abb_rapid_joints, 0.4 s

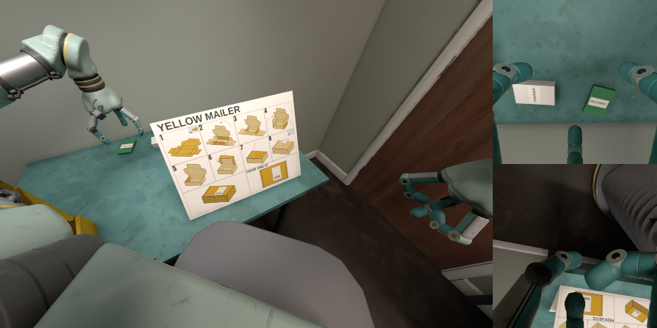R joints 98 67 -75 130 -111 120 85, 351 -279 175, 2 14 -99, -50 86 11, 9, tips 0 0 147, 16 10 109, -16 10 108. L joints 131 77 -125 86 -122 119 130, 412 564 149, -1 0 -100, -96 29 1, 98, tips 0 58 146, 49 -28 147, -49 -28 147. Torso joints 311. Base. Head 17 49. Camera 99 24 503, 63 19 -75, 30 -96 0
T_ROB_R: MoveAbsJ [98.5,67.2,-74.9,129.8,-111.3,120.1,84.6], vmax, fine, tool0;
T_ROB_R: g_MoveTo 9.4;
T_ROB_R: Set_thumb [0.0,0.2,146.7];
T_ROB_R: Set_index [16.1,9.9,108.6];
T_ROB_R: Set_middle [-16.4,9.5,108.0];
T_ROB_L: MoveAbsJ [131.4,76.7,-125.2,85.8,-121.7,118.7,129.6], vmax, fine, tool0;
T_ROB_L: g_MoveTo 97.8;
T_ROB_L: Set_thumb [0.0,57.9,146.4];
T_ROB_L: Set_index [48.9,-28.2,146.5];
T_ROB_L: Set_middle [-48.9,-28.0,146.6];
Set_torso [311.4];
Set_base [0.0,0.0,0.0];
Set_head [17.2,48.8];

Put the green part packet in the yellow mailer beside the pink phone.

T_ROB_R: g_MoveTo 9.6;
T_ROB_R: Set_thumb [0.0,-0.4,146.6];
T_ROB_R: Set_index [15.4,10.3,109.1];
T_ROB_R: Set_middle [-15.9,9.2,107.7];
T_ROB_L: MoveAbsJ [116.2,73.1,-120.4,62.5,-115.5,107.5,149.9], vmax, fine, tool0;
T_ROB_L: g_MoveTo 84.3;
T_ROB_L: Set_thumb [0.0,53.3,146.4];
T_ROB_L: Set_index [37.5,-21.5,145.5];
T_ROB_L: Set_middle [-37.5,-21.4,145.6];
Set_base [0.1,0.1,0.0];
